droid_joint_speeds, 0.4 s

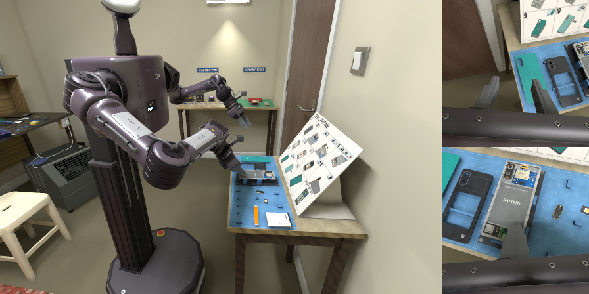R joints 62 19 -90 104 -51 -54 -61, 455 89 52, 52 30 -80, 50 -87 0, 0. L joints -35 55 43 131 -68 -24 -93, 433 377 166, 63 -9 -77, -14 -99 0, 50. Torso joints 731. Base. Camera 559 -687 535, -23 88 -42, 97 24 -2

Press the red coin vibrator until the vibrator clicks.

[-0.01, 0.01, -0.06, -0.01, 0.10, 0.00, -0.05, 1.00, 0.00, 0.00, 0.00, 0.00, 0.00, 0.00, 0.00, 0.55, 0.000, 0.000, 0.000, 0.000]
